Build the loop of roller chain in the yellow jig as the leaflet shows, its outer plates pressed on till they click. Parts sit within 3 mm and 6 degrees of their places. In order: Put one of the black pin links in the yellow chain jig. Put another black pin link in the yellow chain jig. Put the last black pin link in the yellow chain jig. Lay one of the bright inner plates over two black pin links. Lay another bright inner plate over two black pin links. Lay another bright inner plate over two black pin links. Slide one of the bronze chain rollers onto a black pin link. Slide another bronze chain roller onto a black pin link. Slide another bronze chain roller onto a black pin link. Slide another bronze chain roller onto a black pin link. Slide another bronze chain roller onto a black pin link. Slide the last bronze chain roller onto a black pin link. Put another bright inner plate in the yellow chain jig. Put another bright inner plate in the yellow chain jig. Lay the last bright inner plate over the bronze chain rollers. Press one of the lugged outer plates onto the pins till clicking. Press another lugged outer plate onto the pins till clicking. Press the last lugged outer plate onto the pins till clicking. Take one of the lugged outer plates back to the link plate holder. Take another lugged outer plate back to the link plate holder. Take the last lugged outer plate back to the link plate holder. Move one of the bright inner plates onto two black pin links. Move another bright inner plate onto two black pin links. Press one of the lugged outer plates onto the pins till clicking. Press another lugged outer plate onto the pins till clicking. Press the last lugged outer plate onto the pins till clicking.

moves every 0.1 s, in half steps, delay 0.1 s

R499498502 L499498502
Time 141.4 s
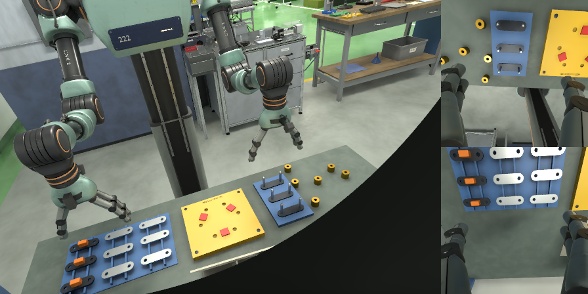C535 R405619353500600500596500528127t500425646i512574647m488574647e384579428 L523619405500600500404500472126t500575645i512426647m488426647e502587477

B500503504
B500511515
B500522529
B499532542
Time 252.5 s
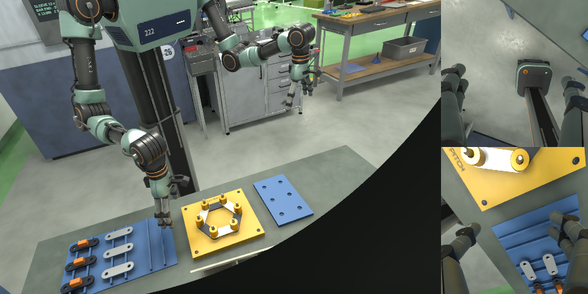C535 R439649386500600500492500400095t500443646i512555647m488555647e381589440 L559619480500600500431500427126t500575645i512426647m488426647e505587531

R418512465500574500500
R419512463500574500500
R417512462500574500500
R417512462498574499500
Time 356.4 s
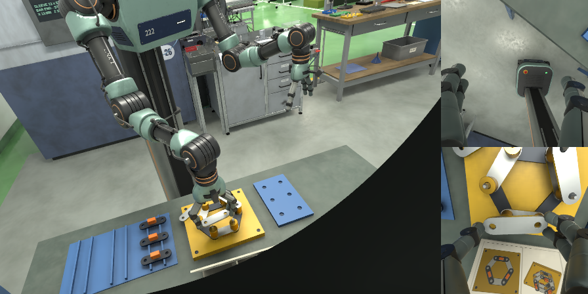C535 R475649373500600500592500539081t500450646i512548647m488547647e419583431 L560619480500600500431500427126t500575645i512426647m488426647e505587531

R510498499498512499500
hold
hold
R499498502
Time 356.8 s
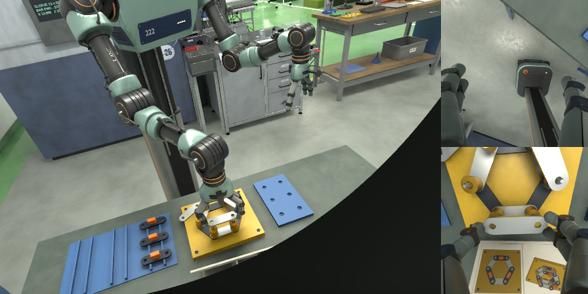C535 R478649373500600500596500528081t500450646i512548647m488547647e423582430 L559619480500600500431500427126t500575645i512426647m488426647e505587532

hold
R499504502
R497510501501498498500
R497512501
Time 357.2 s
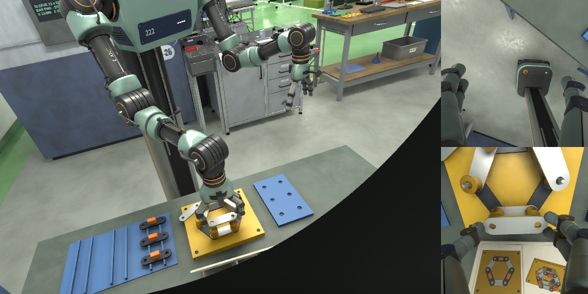C535 R478650373500600500596500528081t500450646i512548647m488547647e423581430 L559619480500600500431500427126t500575645i512426647m488426647e505587531

R497512501
R499514502
R499514502
R499512502
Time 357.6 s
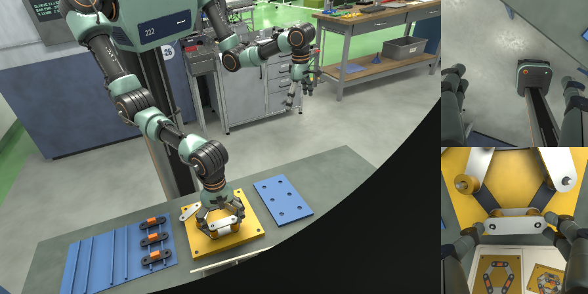C535 R478654373500600500596500529082t500449646i512548647m488547647e423581429 L559619480500600500431500427126t500575645i512426647m488426647e505587531

R499510502
R499504502
hold
hold
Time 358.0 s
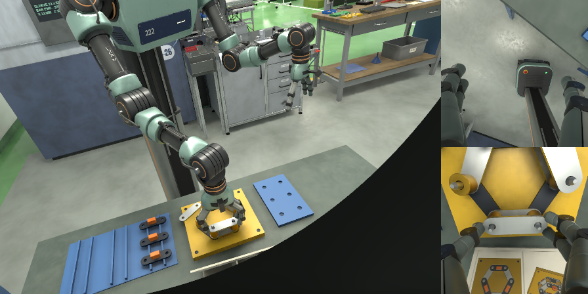C535 R478656373500600500596500529081t500449646i512548647m488547647e424581429 L559619480500600500431500427126t500575645i512426647m488426647e505587531

hold
Rt500506500i500495500m500496500
Rt500501500i500500501m500500501
Rt500498500i500502500m500502500
Rt500497500i500503500m500503500
Rt500496500i500504500m500504500
Rt500495500i500506500m500506500
Rt500497500i500504500
hold
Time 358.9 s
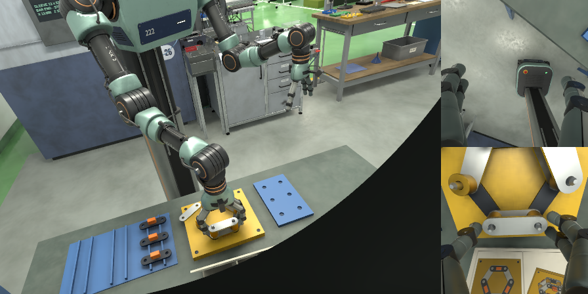C535 R478656373500600500596500529091t500445646i512553647m488552647e424581429 L559619480500600500431500427126t500575645i512426647m488426647e505587531

hold
hold
R499490502
R499474502
R484464513500496500500
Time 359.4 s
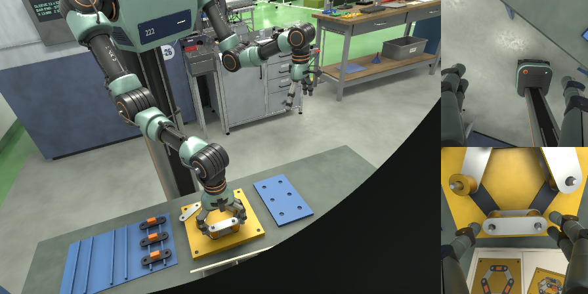C535 R478655373500600500596500529095t500443646i512555647m488555647e423581429 L559619480500600500431500427126t500575645i512426647m488426647e505587531

R459462533500486500500
R434470552501472498500
R418482563503456495500
R411494568505448496500
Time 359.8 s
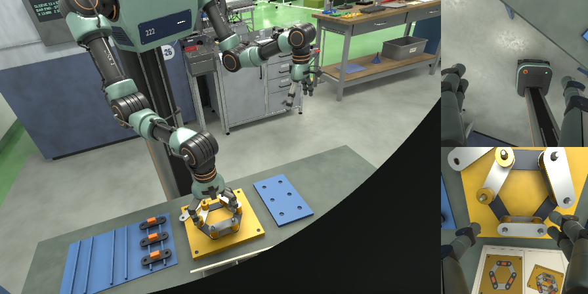C535 R471648379501600500592499539095t500443646i512555647m488555647e414587435 L560619480500600500431500427126t500575645i512426647m488426647e505587532

R416502565505448496500
R434514552503460495500
R451528542502476497500
R472532524502490501500
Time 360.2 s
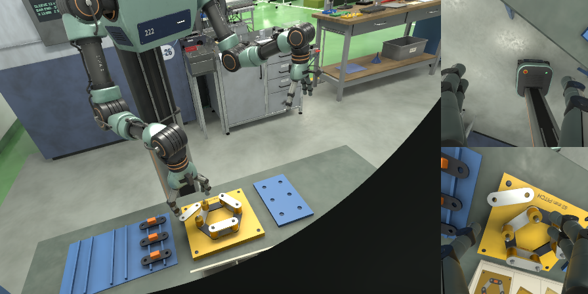C535 R454649392504600504572494569095t500443646i512555647m488555647e393591445 L559619480500600500431500427126t500575645i512426647m488426647e505587531

R484528513502496501500
R494518506
hold
R499500502
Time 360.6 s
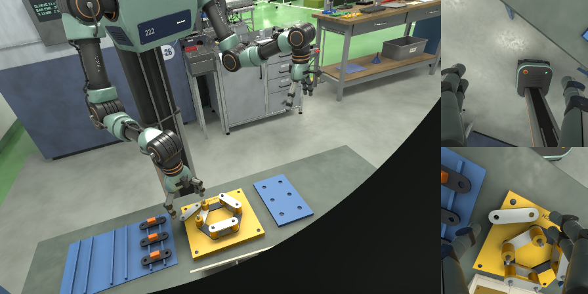C535 R450655396504600505569494573095t500443646i512555647m488555647e389592448 L559619480500600500431500427126t500575645i512426647m488426647e505587531

hold
hold
R501514503
R501530503
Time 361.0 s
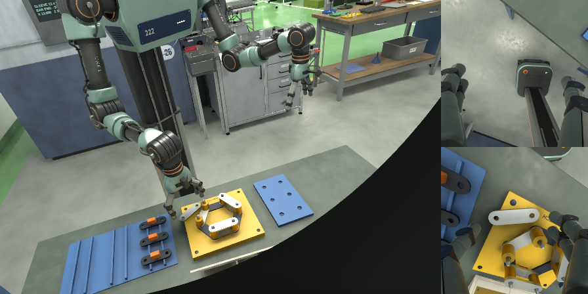C535 R450655396504600505569494572095t500443646i512555647m488555647e390592448 L559619480500600500431500427126t500575645i512426647m488426647e505587531

R499534502
R498530499
R497520501
R499512502
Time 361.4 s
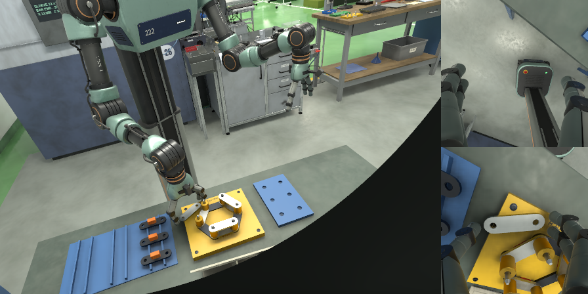C535 R450663396504600505569494572095t500443646i512555647m488555647e391592448 L559619480500600500431500427126t500575645i512426647m488426647e505587531

R499506502
hold
hold
Rm500501500
Rt500506500i500497500m500497500
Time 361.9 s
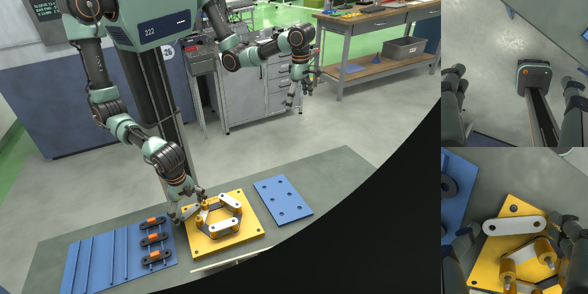C535 R450664396505600505569493572095t500443646i512555647m488555647e391592448 L559619480500600500431500427126t500575645i512426647m488426647e505587531

Rm500496500
Ri500496500
Rt500498500i500496500m500496500
Ri500496500m500495500
Ri500496500
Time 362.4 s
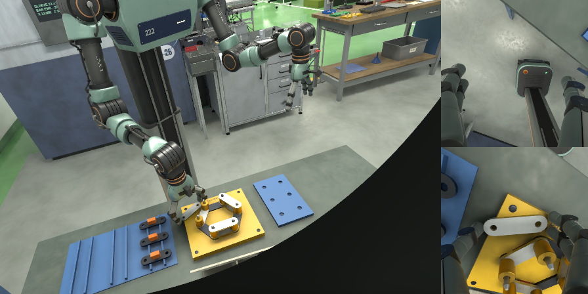C535 R450664396505600505569493572089t500448646i512554647m488554647e392592448 L559619480500600500431500427126t500575645i512426647m488426647e505587531

Ri500495500m500495500
Rm500495500
hold
Rt500503500i500499500m500498500
Rt500507500i500496500m500496500
Rt500507500m500495500
Rt500506500i500495501
Rt500505500i500495501m500494501
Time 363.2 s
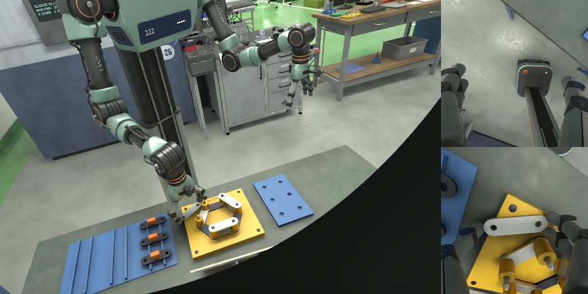C535 R450664396505600505569493572083t500450646i512550646m488549646e392592448 L559619480500600500431500427126t500575645i512426647m488426647e505587531

R496500502499498502500
R494500506497488501500i500494500
R492500509497478501500
R491502513499472502500t500505500
R491502513499470502500i500496500m500495500
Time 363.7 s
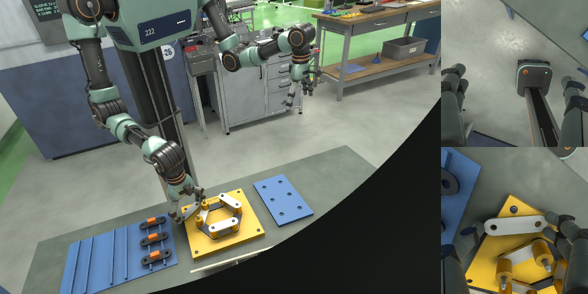C535 R450664396505600505564493576082t500450646i512549647m488548647e391592449 L559619480500600500431500427126t500575645i512426647m488426647e505587531

R490500515499472502500
R491500513498474503500
R494500508499482502500
hold
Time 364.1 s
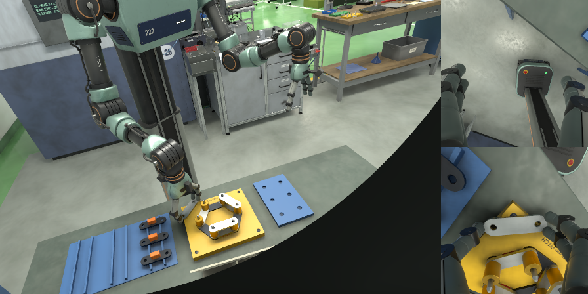C535 R448664399503600505545495589082t500450646i512548647m488548647e390592451 L559619480500600500431500427126t500575645i512426647m488426647e505587531

hold
Rt500504500i500498500m500496500
Rt500501500i500499500m500499500
Rt500499500i500501500m500501500
Rt500498500i500502500m500502500
R499500502t500497500i500504500m500503500
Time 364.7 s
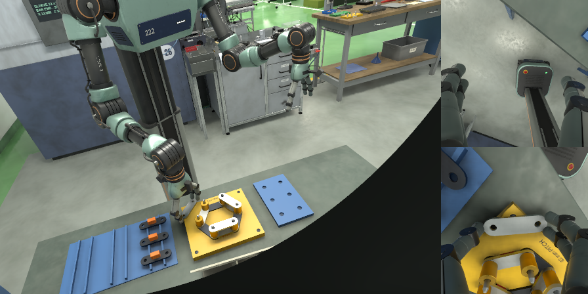C535 R448664399503600505542494590083t500449646i512549646m488548646e390592451 L559619480500600500431500427126t500575645i512426647m488426647e505587531

Ri500503500m500503500
Rt500498500
Rm500502500
R499498502497500501500
R501502503493500503500
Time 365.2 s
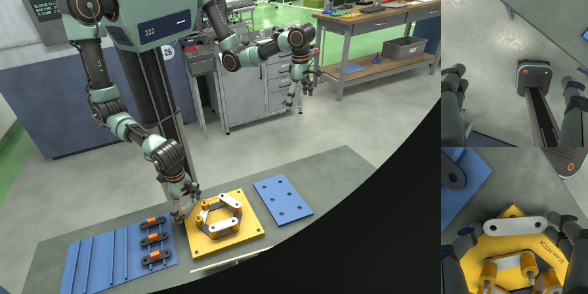C535 R448664399502600505542494590089t500446646i512552647m488552647e390592451 L559619480500600500431500427126t500575645i512426647m488426647e505587531

R501504503492498504500t500501500
R501502503493498503500
hold
hold
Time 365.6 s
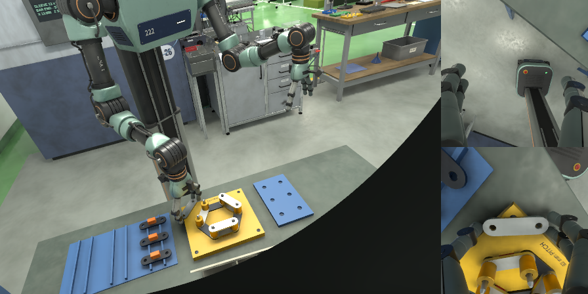C535 R448665399500600500542500591089t500446646i512552647m488552647e392593454 L559619480500600500431500427126t500575645i512426647m488426647e505587531

hold
Rt500508500i500495500m500491500
Rt500510500m500490500
Ri500495500m500495500
Rt500501500i500498500m500499500
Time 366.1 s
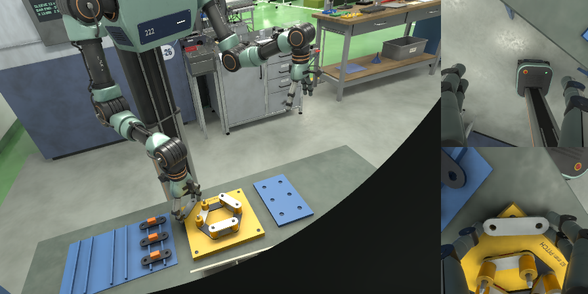C535 R448665399500600500542500591083t500450646i512550646m488549646e392593454 L559619480500600500431500427126t500575645i512426647m488426647e505587531

Rt500505500i500494500m500495500
Rt500509500i500491500m500491500
R499492502t500511500
R499482502t500513500i500490500m500490500
R500466500i500490500
R501450498
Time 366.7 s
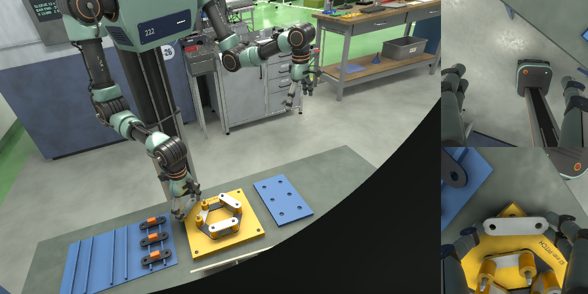C535 R448663399500600500542500591082t500450646i512549646m488548646e391593454 L559619480500600500431500427126t500575645i512426647m488426647e505587531

R514444490500494500500
R537450474500484500500
R548460464500478500500
R548472464500478500500
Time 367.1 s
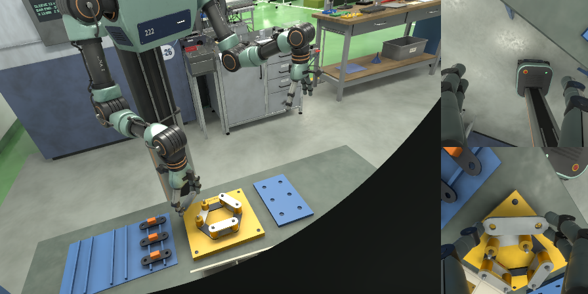C535 R452653396500600500536500593081t500450646i512549646m488547647e394592451 L559619480500600500431500427126t500575645i512426647m488426647e505587531

R538486472500484500500
R525496481500492500500
R513500492500496500500
hold
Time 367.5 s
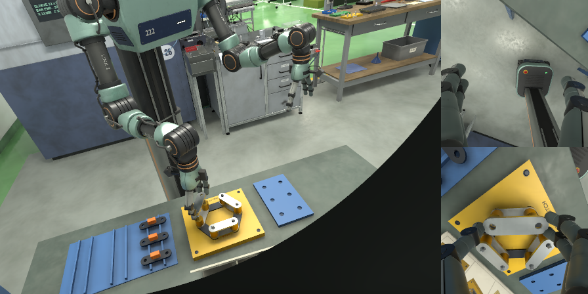C535 R461649390500600500525500597081t500450646i512549646m488547647e403591445 L560619479500600500431500427126t500575645i512426647m488426647e505587531

hold
hold
hold
R500506500500498500500
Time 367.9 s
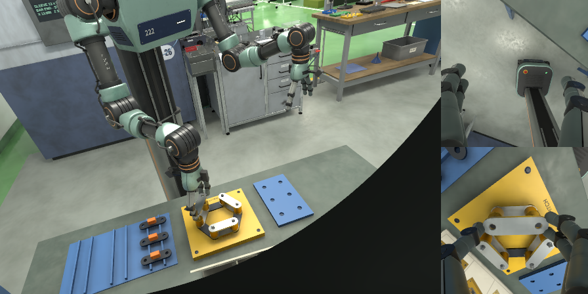C535 R461649389500600500524500597081t500450646i512549646m488547647e404591445 L559619480500600500431500427126t500575645i512426647m488426647e505587531

R500512500500496500500
R500514500
R500512500
R497512501
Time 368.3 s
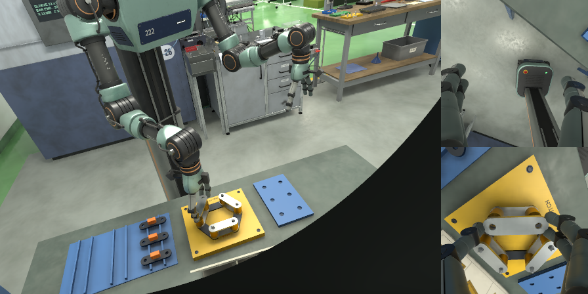C535 R462652389500600500522500597081t500450646i512549646m488547647e404591445 L559619480500600500431500427126t500575645i512426647m488426647e505587531

R497514501
R499514502
R499512502
hold
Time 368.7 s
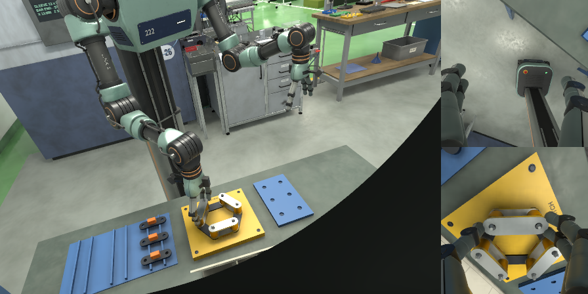C535 R462656389500600500522500597081t500450646i512549646m488547647e405591445 L559619480500600500431500427126t500575645i512426647m488426647e505587531

hold
R499500502t500509500i500493500m500493500
Rt500503500i500498500m500498500
Rt500499500i500501500m500501500
Rt500498500i500502500m500502500
Rt500497500i500503500m500503500
Rt500496500i500504500m500504500
Rt500495500i500505500m500506500
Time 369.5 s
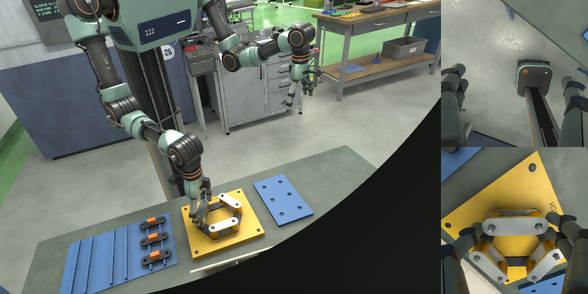C535 R462656389500600500522500597086t500448646i512551646m488549647e405591445 L559619480500600500431500427126t500575645i512426647m488426647e505587531

hold
Rt500498500
hold
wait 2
R499494502
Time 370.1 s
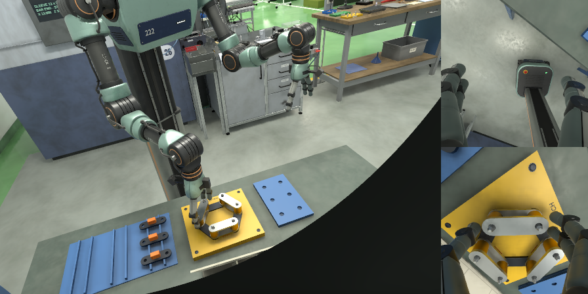C535 R462656389500600500522500597095t500443646i512555646m488555647e405591445 L559619480500600500431500427126t500575645i512426647m488426647e505587531

R499478502
R499460502
R497456501
R496464502
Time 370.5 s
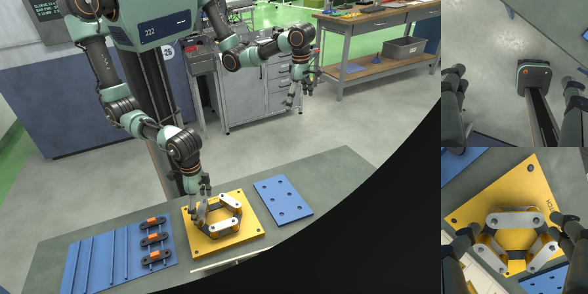C535 R462652389500600500522500597095t500443646i512555646m488555647e404591445 L559619480500600500431500427126t500575645i512426647m488426647e505587531

R498478503
hold
hold
hold
R477500502500492500500t500510500i500491500m500491500
